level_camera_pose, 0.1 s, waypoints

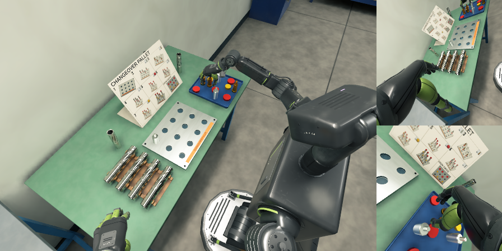R 115 863 872, 1 100 1, -93 0 36, 47, tips 15 16 124, 24 77 126, 6 78 125, -10 40 66, -21 39 60. L -170 640 61, 0 100 1, 25 1 -97, 96, tips 15 12 123, 21 -106 124, 4 -106 125, -13 -107 122, -28 -104 102. Base. Camera 977, 0 83 56, 100 0 0
R529716468501600501407500536047t500500500i500500500m500500500r500500500l500500500 L458660265500600501525501403096t500500500i500500500m500500500r500500500l500500500 B500500500

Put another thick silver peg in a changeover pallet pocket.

R532714467501600501410500544047m500501500 L458660265500600500526501403096
